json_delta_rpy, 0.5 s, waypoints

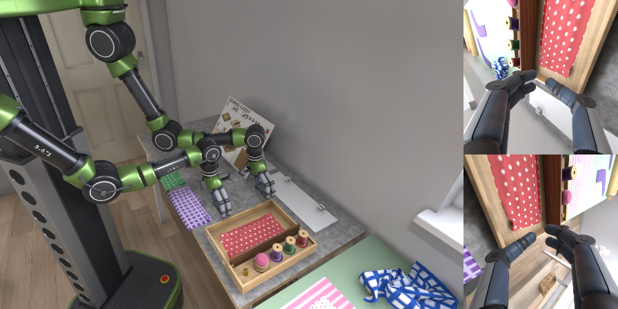R 519 105 130, 53 -44 -72, 55 -47 69, 13, tips 0 -16 145, 12 15 147, -12 14 146. L 643 253 129, 53 -44 -73, -56 47 -69, 13, tips 0 16 145, 12 -14 146, -12 -15 147. Base. Camera 776 -527 837, -28 78 -56, 94 34 0

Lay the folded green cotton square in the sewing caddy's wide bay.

{"right": {"position": {"x": -2.8, "y": -10.7, "z": -0.8}, "rotation": {"roll": -0.4, "pitch": -0.1, "yaw": 2.0}, "grip": 0.25, "thumb": {"thumb_x": 0.0, "thumb_y": -10.0, "thumb_z": 0.0}, "index": {"index_x": 0.0, "index_y": 11.1, "index_z": 0.0}, "middle": {"middle_x": 0.0, "middle_y": 11.1, "middle_z": 0.0}}, "left": {"position": {"x": -6.9, "y": -5.6, "z": -0.3}, "rotation": {"roll": -0.2, "pitch": -0.3, "yaw": 1.8}, "grip": 0.25, "thumb": {"thumb_x": 0.0, "thumb_y": 10.0, "thumb_z": 0.0}, "index": {"index_x": 0.0, "index_y": -10.6, "index_z": 0.0}, "middle": {"middle_x": 0.0, "middle_y": -10.1, "middle_z": 0.0}}, "base": {"forward": -0.1, "left": 0.2, "turn_left": 0.0}}
